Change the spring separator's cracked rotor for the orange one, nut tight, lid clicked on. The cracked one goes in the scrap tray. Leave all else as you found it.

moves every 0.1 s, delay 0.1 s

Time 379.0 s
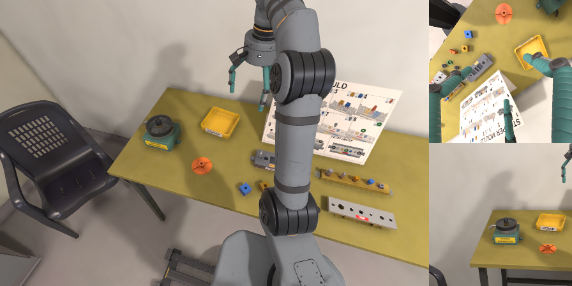C553 R531608380499600500404499529128e537552324

hold
B500504500
B500513500
B500527500
B500540500
B500550499
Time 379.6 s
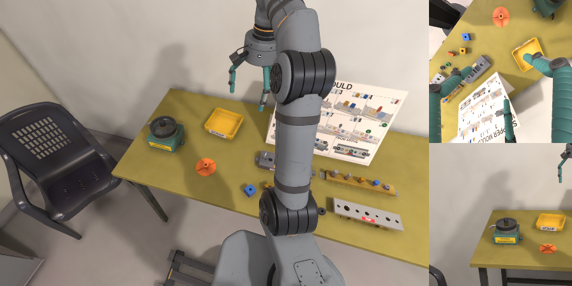C553 R531608380499600500404499530128e538552324

B499557499
B499561500
B500562500
B500560499
B500555499
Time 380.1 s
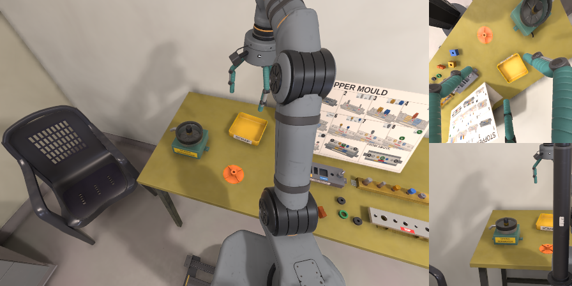C553 R531608380500600500404499529128e540552323

B499547500
B499536500
B500524500
B500511500
hold
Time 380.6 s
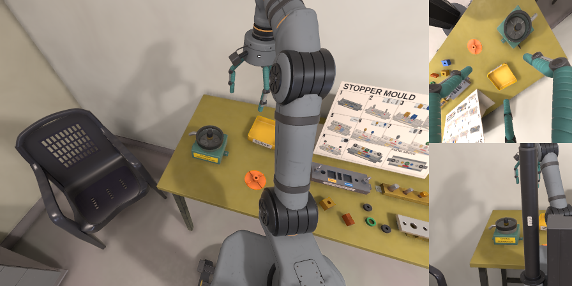C553 R531608380500600500404500529128e538552324

hold
hold
hold
hold
hold
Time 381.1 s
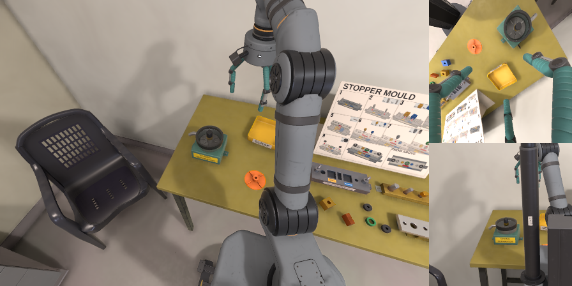C553 R531608380500600500404499529128e537552324

hold
R493504500500503500460
R485510500500507499460
R475516499500512499460
R469520498500515500460
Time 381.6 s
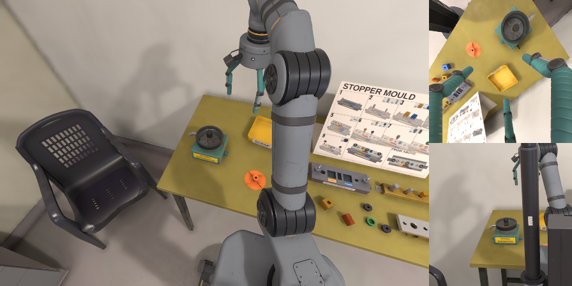C553 R527611380500600500407500536122e535552324

R467523499500516500460
R467524499501517500460
R468525499501517500460
R469526498501517500464
R471528499500517500500
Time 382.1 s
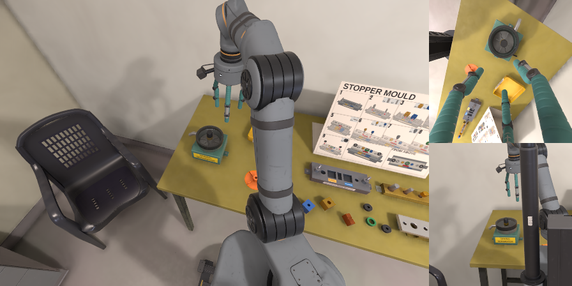C553 R509624379501600500423501563078e524553323

R472530499500517501500
R476532500501517501500
R481532499501516500500
R489525499501512500500
R495518500501508500500
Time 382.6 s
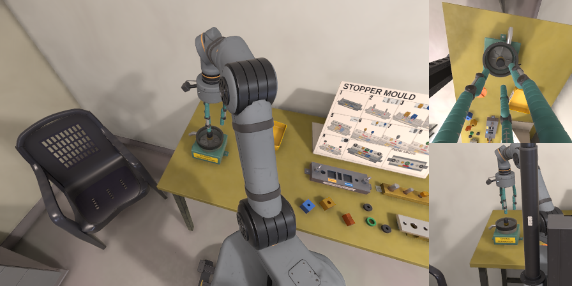C553 R496641379501600499446501584055e514557324

R499509501501505501500
R500504500
R500501500500500500500
hold
hold
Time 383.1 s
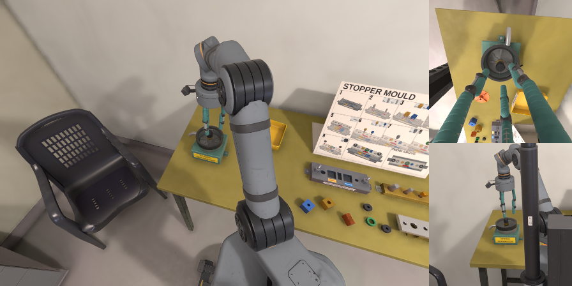C553 R496645379500600500451500587055e513558324

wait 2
R496504501
R492509502500500500483
R493516502
R497521501
R500520500
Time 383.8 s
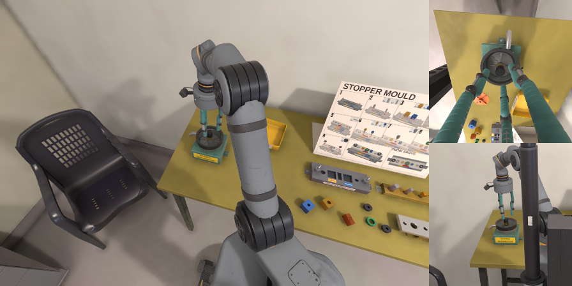C553 R493648379500600500451500587051e511559326

R500515500
R500508500
hold
hold
R500499500500500500461
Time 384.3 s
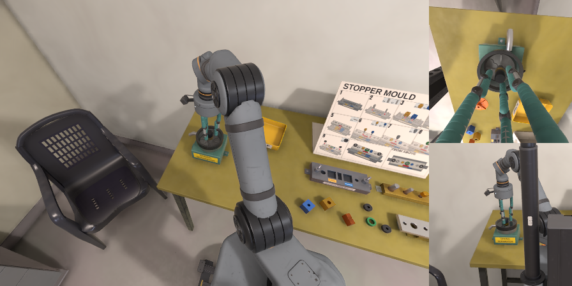C553 R493655379500600500451500587038e510561327

hold
hold
hold
hold
hold
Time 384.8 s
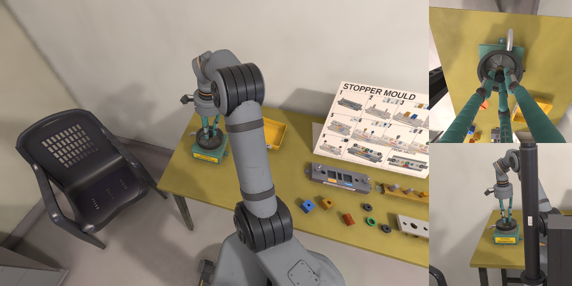C553 R493655379500600500451500587026e510561327

hold
hold
hold
hold
hold
hold
hold
hold
hold
hold
hold
hold
hold
R500500500
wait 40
R500496500500501500500
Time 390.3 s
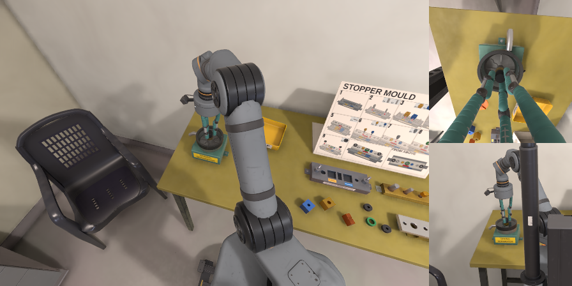C553 R493655379500600500451500587025e510561327

R500491500500502500500
R500483499500503500500
R499481496500505500500
R493482483500508500500
R487486468500511500500
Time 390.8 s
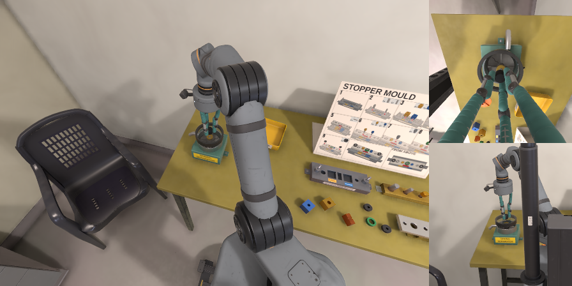C553 R493648378500600500457500590025e511559325

R483492457500512500500
R482499453500513500500
R483508454499513500500
R483517457499513500500
R485527464499513499500
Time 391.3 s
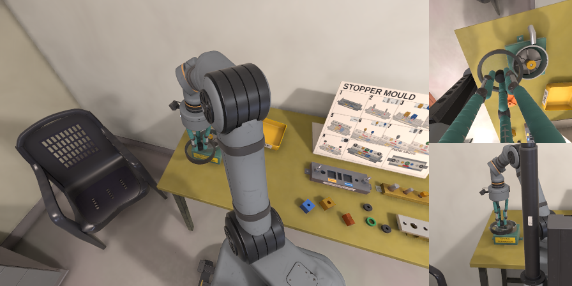C553 R484648355499600501479499598025e506550307

R489536471499513499500
R493542481499512500500
R497543490500512500500
R499536497500510500500
R499527499500507501500
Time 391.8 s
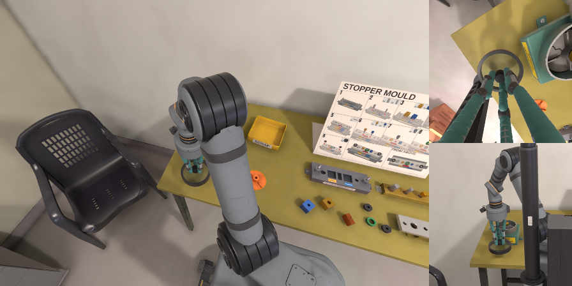C553 R480669344500600500503500600025e498553306

R500517500e494510505
R501509500501501500500e496506501
R500504499
hold
hold
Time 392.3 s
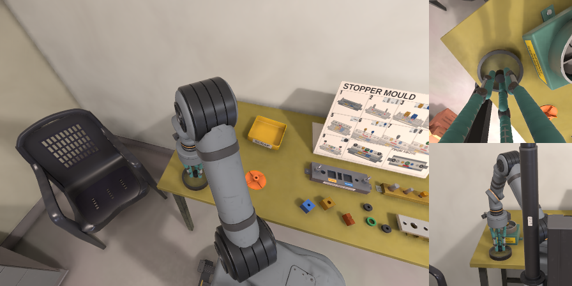C553 R480676344500600500507500600025e495557309

R500500500500500500512
hold
hold
hold
hold
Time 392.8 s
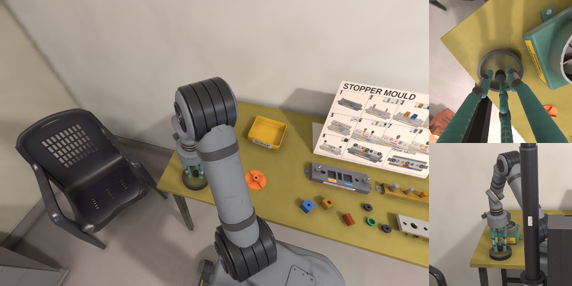C553 R479676344500600500507500600037e495557309

hold
R500491500500504500500
R500481501500508500500
R501470503500512500500
R502464505500516500500
R505465513500518500500
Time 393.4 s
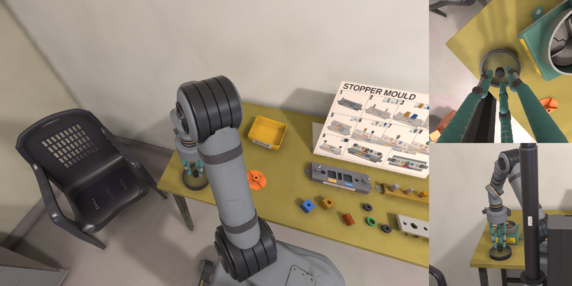C553 R480669344500600500518500598037e497554306

R509470522499518500503
R512478531499518500500
R514485536499518500500
R515491537500518500500
R515496538500518500500
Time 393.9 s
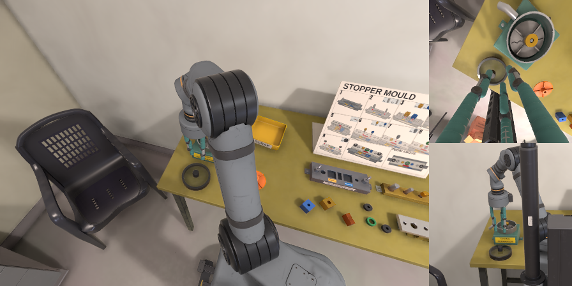C553 R484654357500600500550500587040e503553308

R515500539500518500500
R515504538501518500500
R513512531501517500500
R509518522501515500500
R504519512501509500500
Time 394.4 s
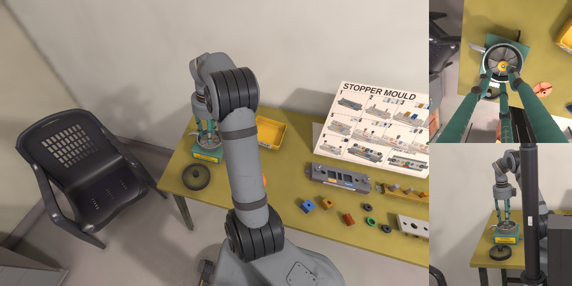C553 R492655376500600499576501565040e507561323

R501516504501504500500
R500509500
hold
hold
R500500500500500500460
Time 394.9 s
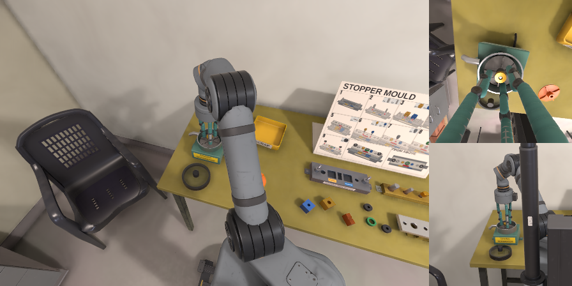C553 R493662379500600500581500558040e507565327

hold
hold
hold
hold
hold
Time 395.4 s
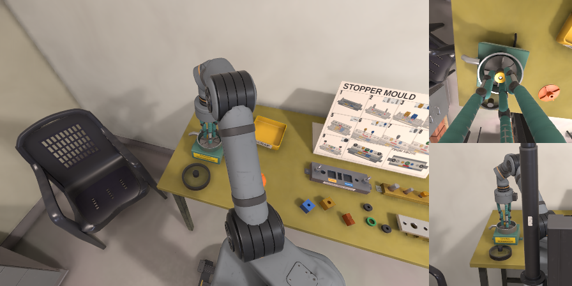C553 R493662379500600500581500558027e507565327

hold
hold
hold
hold
R500500500500491500500
